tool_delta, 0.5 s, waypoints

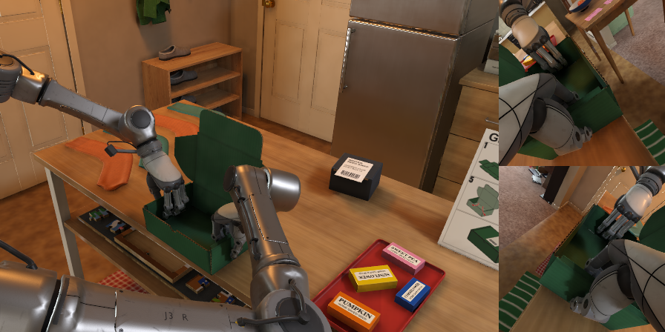R -27 667 766, 0 100 0, -76 0 64, 9, tips 16 37 134, 24 62 135, 6 63 133, -11 62 132. L -198 669 916, 0 100 0, -75 0 66, 4, tips 18 -44 132, 26 -64 135, 6 -65 134, -11 -66 130. Base. Camera 700, 1 50 86, 100 -3 0

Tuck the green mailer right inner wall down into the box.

R500500500500500500526t498486499i500514500m500515501r500516500 L500500500500500500496t501473486i496518492m500506497r500502500 B500500500
